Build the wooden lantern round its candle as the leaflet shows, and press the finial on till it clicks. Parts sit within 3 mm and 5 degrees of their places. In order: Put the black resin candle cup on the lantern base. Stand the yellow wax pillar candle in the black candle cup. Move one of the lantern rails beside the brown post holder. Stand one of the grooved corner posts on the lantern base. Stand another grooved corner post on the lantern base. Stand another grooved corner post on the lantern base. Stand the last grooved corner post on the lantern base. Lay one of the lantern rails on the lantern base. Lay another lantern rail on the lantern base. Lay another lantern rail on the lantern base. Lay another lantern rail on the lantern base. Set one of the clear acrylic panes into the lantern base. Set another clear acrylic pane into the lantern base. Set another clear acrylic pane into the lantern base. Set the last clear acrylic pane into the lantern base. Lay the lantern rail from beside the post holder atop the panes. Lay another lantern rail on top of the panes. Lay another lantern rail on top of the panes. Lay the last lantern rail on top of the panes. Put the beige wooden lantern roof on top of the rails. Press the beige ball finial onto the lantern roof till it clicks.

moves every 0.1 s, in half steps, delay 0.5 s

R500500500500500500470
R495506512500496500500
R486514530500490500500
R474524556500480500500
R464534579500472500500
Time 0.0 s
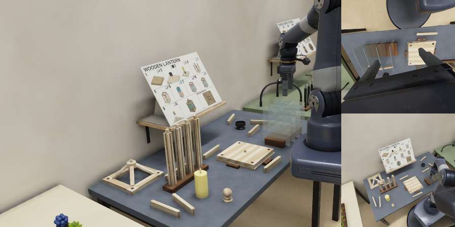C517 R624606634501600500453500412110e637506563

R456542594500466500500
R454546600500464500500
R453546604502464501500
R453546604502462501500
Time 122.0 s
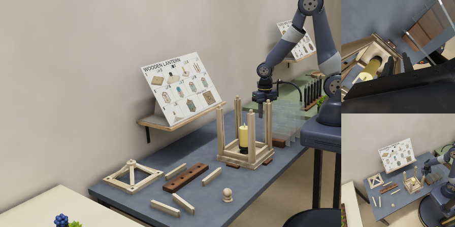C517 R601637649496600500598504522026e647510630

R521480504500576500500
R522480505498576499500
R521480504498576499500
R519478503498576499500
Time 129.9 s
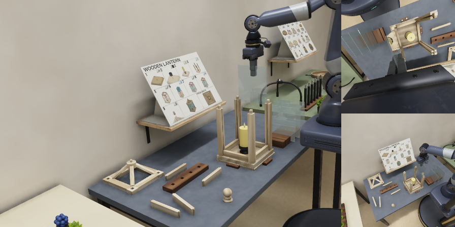C517 R586588638500600501435501424002e665506620

R502590501
R502590501
R502584501500502500500
R500572500
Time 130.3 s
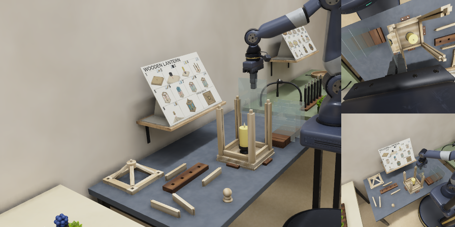C517 R586607638500600501435501424002e658507622

R500554500
R502534501
R503516499
R502504501
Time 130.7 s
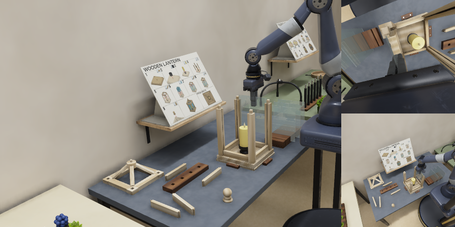C517 R586625638500600501435501424002e647510624

hold
hold
R502504501500500500513
hold
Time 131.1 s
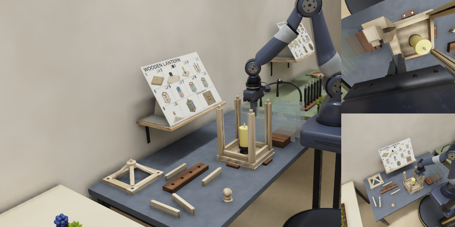C517 R586633638500600501435501424002e640512626

hold
hold
hold
hold
R502474501500500500510
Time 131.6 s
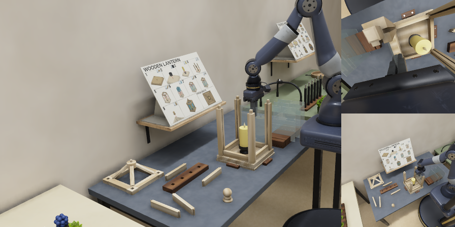C517 R586633638500600500435501424009e640512626

R502448501
R506430501
R515428506
R543440525
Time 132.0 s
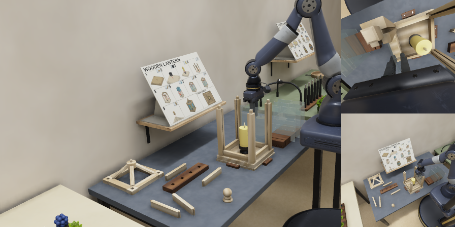C517 R586633638501600501435501424015e640512626

R574460545
R596482559
R610498566
R614508566500498500500
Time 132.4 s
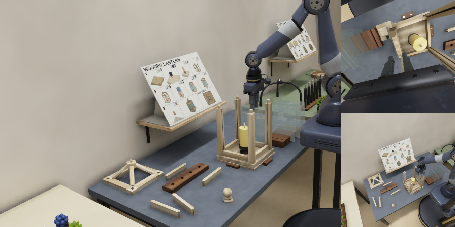C517 R587620639500600501435501424025e651509624

R611514564
R588532552
R560550536
R533554519
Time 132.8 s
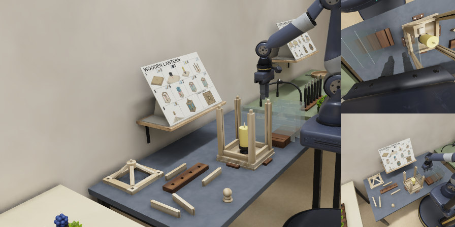C517 R607615651500600500435500424025e667506621

R512548508
R502528501
hold
hold
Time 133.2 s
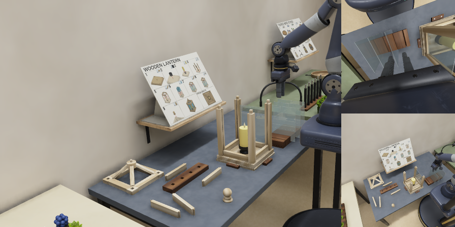C517 R626622661500600500435499424025e671506620

hold
hold
R504520505
R507542508
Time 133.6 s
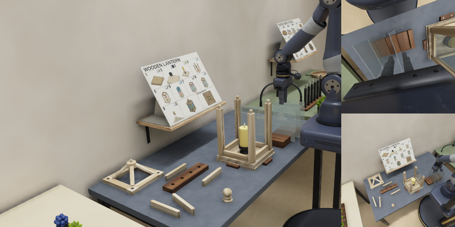C517 R627628662500600500435500424025e667507624

R503558506
R501562503
R502552501
R502532501
R500514500
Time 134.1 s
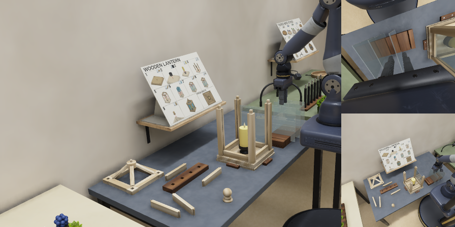C517 R627631663500600500435500424025e663507628

R500504500
hold
hold
R502500501500500500474
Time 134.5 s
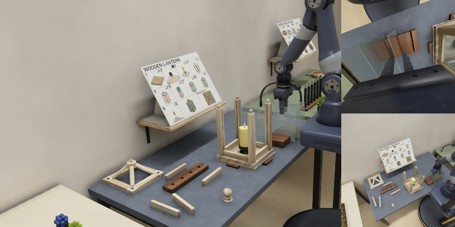C517 R628643663500600500435500424025e654510637

hold
hold
hold
hold
hold
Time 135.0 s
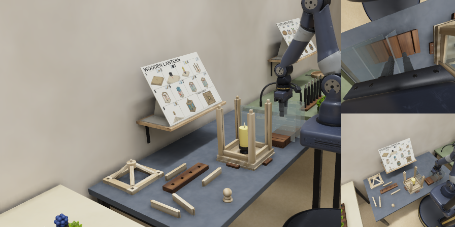C517 R627645663500600500435500424025e653510638

hold
hold
R504476502
R502448501
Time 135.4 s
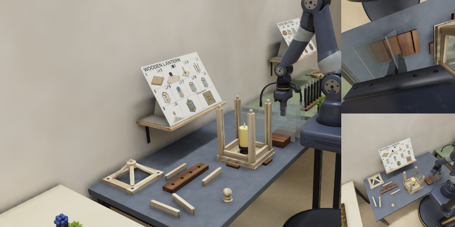C517 R627645663500600499436499424003e653510638

R496424498
R487410491
R469396477
R453390464
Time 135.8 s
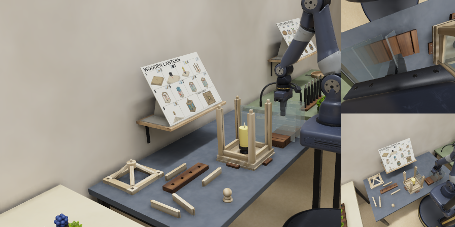C517 R627644663499600499435498424002e655510636

R443390457
R440392455
R440392455
R438392454
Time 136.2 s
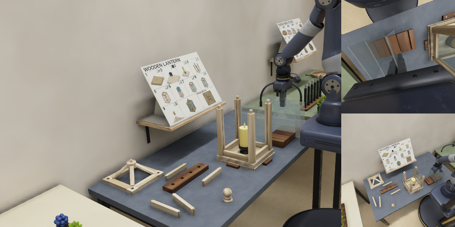C517 R625627662500600501435501424002e669506621

R436392454
R434394453
R429406445
R419420435
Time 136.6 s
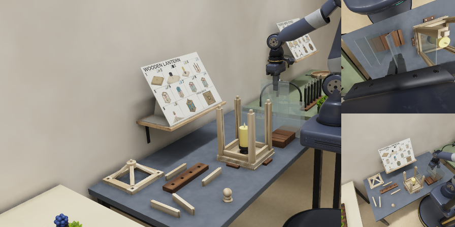C517 R611599651501600501435501424002e679507615

R409448424
R402472415
R399484412
R399490412
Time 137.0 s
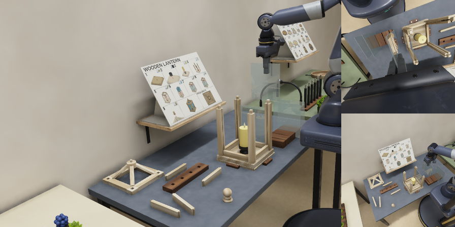C517 R599579642500600501435501424002e677506617

R412508423
R428526435
R458538460
R483540485
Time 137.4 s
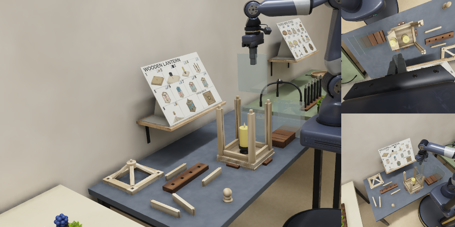C517 R579568625500600501435501424002e660507619

R498524499
R502506501
hold
hold
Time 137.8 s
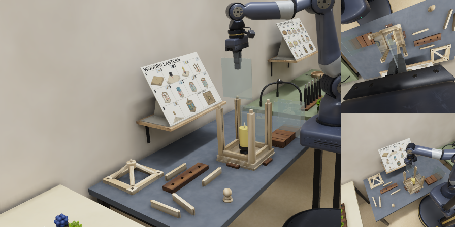C517 R561572609500600501435501424002e644511616

hold
R502506501
R502514501
R504518502
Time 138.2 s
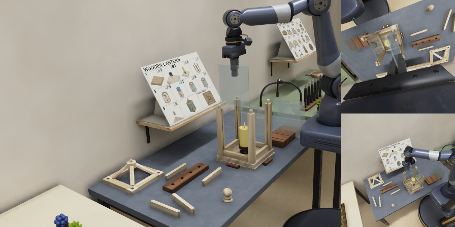C517 R560576609500600501435500424002e644511616

R504518502
R501518503
R501518503
R502516501
R504516502
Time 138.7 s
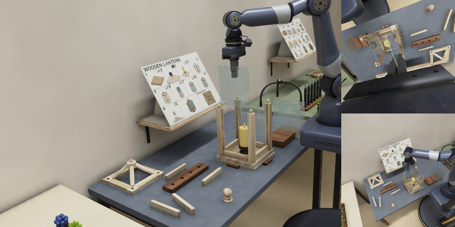C517 R560578609500600501435500424002e643511616

R504510502
hold
hold
R502520501
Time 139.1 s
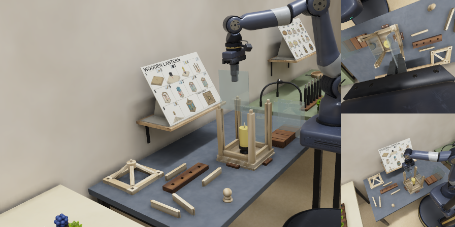C517 R560583609500600500435500424002e643511616

R502548501
R502572501
R502584501
R503592499500502500500
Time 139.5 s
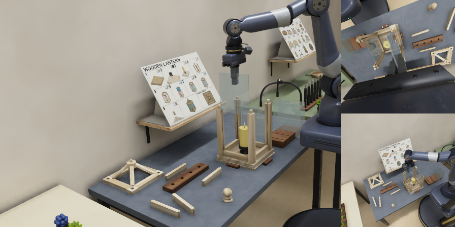C517 R560584609500600500435500424002e642511616

R503594499
R502590501
R502590501
R502582501
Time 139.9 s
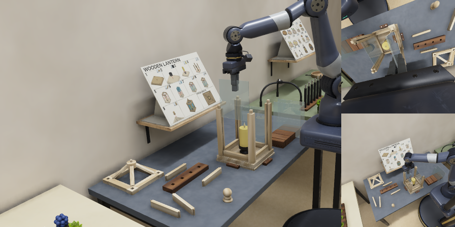C517 R560599609500600501435500424002e639513616

R504572502
R504552502
R502534501
R502516501
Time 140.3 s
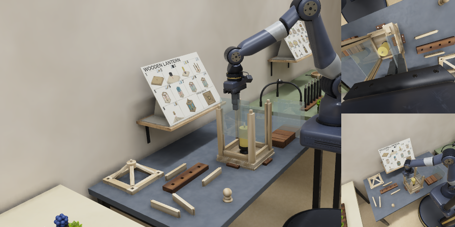C517 R560618608500600501435501424002e630517615

hold
hold
R503504499500500500513
hold
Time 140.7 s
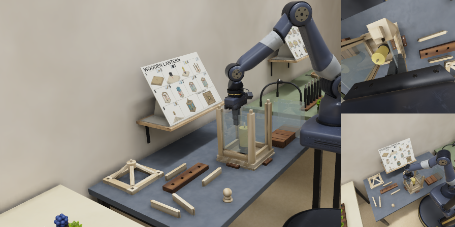C517 R560632608500600500435500424002e624520614

hold
hold
hold
hold
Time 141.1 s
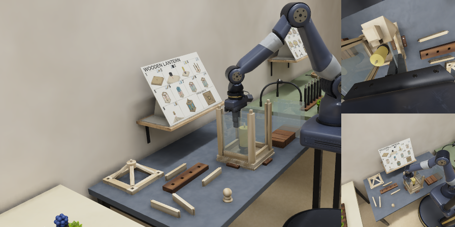C517 R560633608500600500435500424003e624520614

R502474501500500500510
R504446502
R504420502
R509406505
